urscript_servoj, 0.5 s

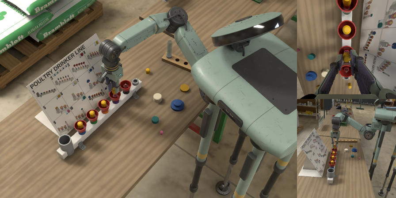R joints 10 113 -78 106 -65 94 -6, 529 335 149, 0 0 -100, 96 26 0, 21. Torso joints 590. Base. Camera -474 857 1528, 50 -35 -79, -58 -81 0
servoj([0.1748, 1.9663, -1.3659, 1.8526, -1.1330, 1.6446, -0.1035])
rq_move(211)
set_torso([0.590])
set_base([0.000, 0.000, 0.0000])

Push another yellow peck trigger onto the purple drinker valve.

servoj([0.1778, 1.9490, -1.3885, 1.8753, -1.1554, 1.6209, -0.0959])
rq_move(230)
set_base([0.000, 0.000, 0.0001])
